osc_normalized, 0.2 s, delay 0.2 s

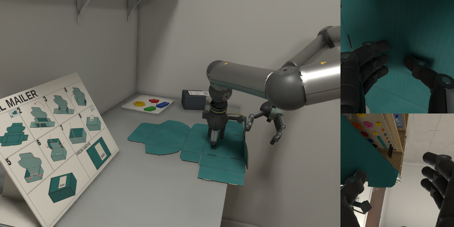R 398 -176 905, 24 71 -66, -97 13 -21, 85, tips 0 -57 144, 23 46 146, 0 46 146, -23 46 146. L 571 -125 875, 2 -40 -91, 0 91 -40, 22, tips 0 19 142, 23 -21 146, 0 -21 146, -23 -21 146. Base. Camera 494 920 1325, 23 -92 -33, -96 -26 7

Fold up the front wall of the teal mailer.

[-0.024, -0.100, 0.042, 0.139, 0.375, -0.163, -0.23, 0.000, 0.020, -0.001, 0.000, 0.000, 0.000, 0.000, 0.000, 0.000, 0.000, 0.000, 0.000, 0.000, 0.000, 0.000, 0.000, 0.000, 0.000, 0.06, 0.000, 0.000, 0.000, 0.000, 0.000, 0.000, 0.000, 0.000, 0.000, 0.000, 0.000, 0.000, 0.000, 0.000, 0.000]
